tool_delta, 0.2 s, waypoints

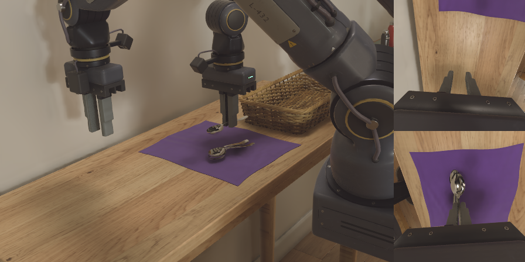R 53 381 1016, 0 100 0, -77 0 64, 5. L -195 322 857, 0 100 0, 77 0 -64, 28. Base. Camera 452, -2 37 93, 100 5 0

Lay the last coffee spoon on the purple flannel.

R501499502500500500495 L500500500 B500500500
